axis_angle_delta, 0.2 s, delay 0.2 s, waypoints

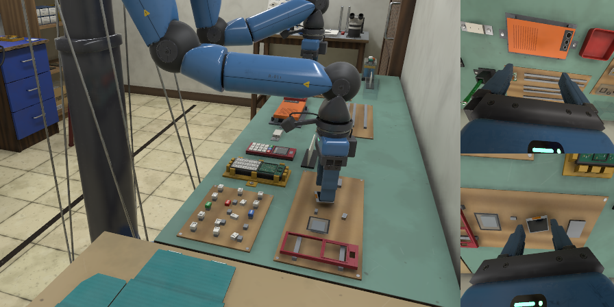R 549 -132 35, 0 0 -100, -28 96 0, 53. L 408 383 137, 0 0 -100, 0 100 0, 94. Base. Camera 608 -871 440, -31 85 -42, 93 35 2

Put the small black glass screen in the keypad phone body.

right position: 0.0 0.0 -1.4; rotation: -0.83 0.38 -0.41 0.3
left position: 0.0 0.0 0.0
base: 0.0 0.0 0.0
